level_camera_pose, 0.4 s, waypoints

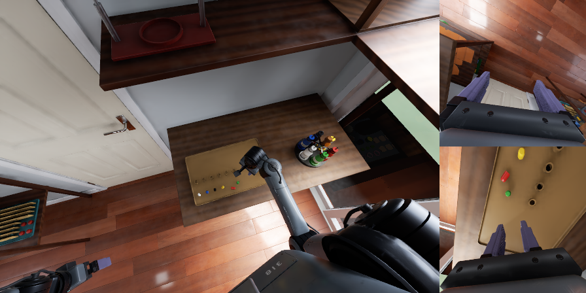R 147 829 238, 0 100 1, -74 0 67, 34. L -447 690 -168, 0 100 0, -85 0 -52, 94. Base. Head -31 66. Camera 942, 0 91 41, 100 0 0
R537707310500600501426500567034 L388673208500600500415500448094 B500500500 E500500

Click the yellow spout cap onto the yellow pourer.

R517712297500600500415500553034 E501500
